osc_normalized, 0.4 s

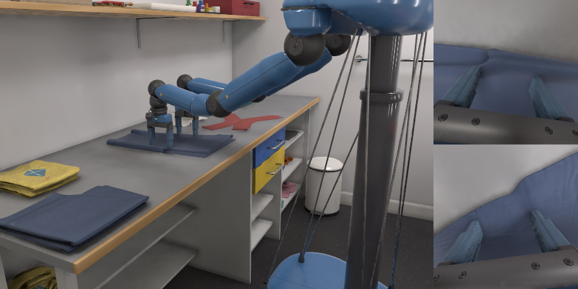R 693 -101 830, 0 0 -100, -100 0 0, 78. L 693 101 831, 0 0 -100, 100 1 0, 78. Base. Camera -222 1307 1273, 46 -84 -29, -88 -47 -2

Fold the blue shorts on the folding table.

[-0.003, -0.002, -0.067, 0.000, 0.000, 0.000, -0.66, 0.002, 0.000, -0.067, 0.000, 0.000, 0.000, -0.67, 0.000, 0.000, 0.000]
